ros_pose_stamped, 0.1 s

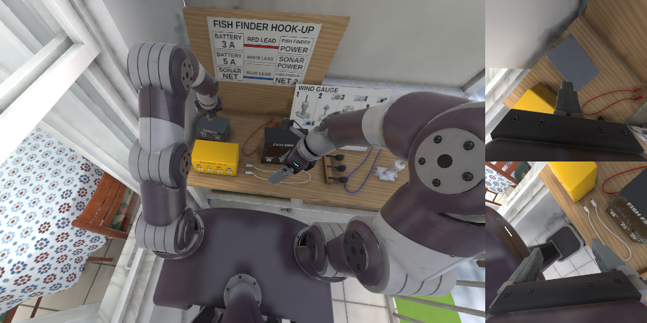R 288 -74 284, -1 40 -92, 88 -43 -20, 94. L 548 225 204, 27 16 -95, 54 -84 1, 0. Base. Camera 7 15 807, 49 6 -87, 12 -99 0
right_pose: {position: {x: 0.2877, y: -0.0740, z: 0.2841}, orientation: {x: -0.838, y: -0.505, z: -0.100, w: 0.180}}
right_gripper: {position: 0.0940}
left_pose: {position: {x: 0.5480, y: 0.2246, z: 0.2037}, orientation: {x: -0.948, y: -0.276, z: -0.155, w: 0.039}}
left_gripper: {position: 0.0000}
base: {forward: 0.0000, left: 0.0000, turn_left: 0.000}

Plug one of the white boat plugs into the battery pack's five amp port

right_pose: {position: {x: 0.2871, y: -0.0767, z: 0.2841}, orientation: {x: -0.838, y: -0.505, z: -0.101, w: 0.182}}
left_pose: {position: {x: 0.5478, y: 0.2221, z: 0.2044}, orientation: {x: -0.948, y: -0.276, z: -0.156, w: 0.041}}
base: {forward: -0.0046, left: 0.0228, turn_left: 0.002}
